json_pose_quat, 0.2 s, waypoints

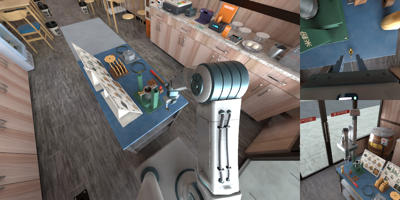R 297 440 843, -1 0 -100, 100 -8 -1, 36. Base. Head 56 59. Camera -38 207 1533, 29 43 -85, 83 -56 0
{"arm": {"position": [0.297, 0.440, 0.843], "rotation": [0.004, -0.736, -0.677, 0.006], "gripper": 0.036}, "base": [0.000, 0.000, 0.000], "head": [0.973, 1.024]}

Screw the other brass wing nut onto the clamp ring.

{"head": [0.966, 1.022]}
